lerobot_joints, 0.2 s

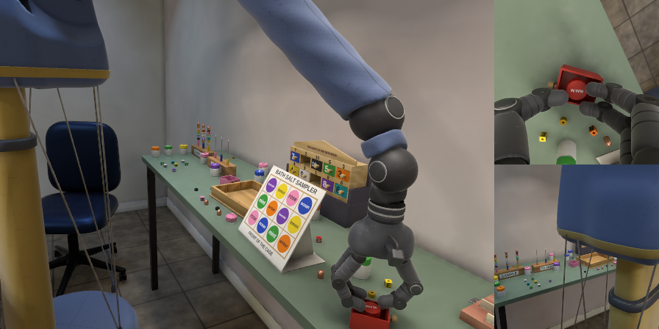R joints 50 89 -114 54 -30 32 -54, 221 -1124 36, 0 1 -100, -61 79 0, 19, tips 0 -24 159, 15 22 161, -15 15 158. Torso joints 917. Base. Camera -338 -1343 442, 68 68 -26, 72 -70 4
{"j1.pos": 49.5, "j2.pos": 89.1, "j3.pos": -114.4, "j4.pos": 54.0, "j5.pos": -29.6, "j6.pos": 31.6, "j7.pos": -54.0, "grip.pos": 13, "thumb_x.pos": 0.0, "thumb_y.pos": -23.5, "thumb_z.pos": 159.2, "index_x.pos": 15.2, "index_y.pos": 22.2, "index_z.pos": 161.1, "middle_x.pos": -15.2, "middle_y.pos": 14.6, "middle_z.pos": 158.1, "t1.pos": 917.3, "forward.pos": 0.0, "left.pos": 0.0, "turn_left.pos": 0.0}

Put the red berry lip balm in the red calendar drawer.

{"j1.pos": 49.5, "j2.pos": 89.1, "j3.pos": -114.4, "j4.pos": 53.9, "j5.pos": -29.6, "j6.pos": 31.6, "j7.pos": -54.1, "grip.pos": 10, "thumb_x.pos": 0.0, "thumb_y.pos": -22.5, "thumb_z.pos": 158.2, "index_x.pos": 15.2, "index_y.pos": 20.2, "index_z.pos": 160.1, "middle_x.pos": -15.2, "middle_y.pos": 14.9, "middle_z.pos": 158.2, "t1.pos": 917.2, "forward.pos": -0.1, "left.pos": 0.0, "turn_left.pos": 0.0}
